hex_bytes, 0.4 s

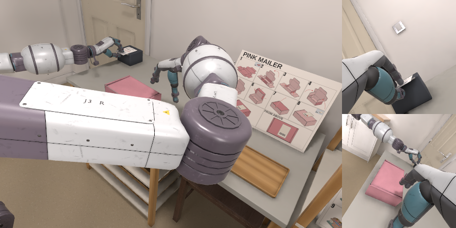R 17 492 821, -9 99 9, -65 -13 75, 119, tips 22 -14 152, 30 129 154, 5 130 155. L -261 563 1320, 51 61 61, -39 79 -47, 11, tips 21 -44 153, 30 -73 155, 6 -76 154. Base. Camera 641, 5 60 80, 100 -9 0

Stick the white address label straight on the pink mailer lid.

800800800800800800000800800800800800800800800800800800800800800800F658017B7802800800800800800800800800800
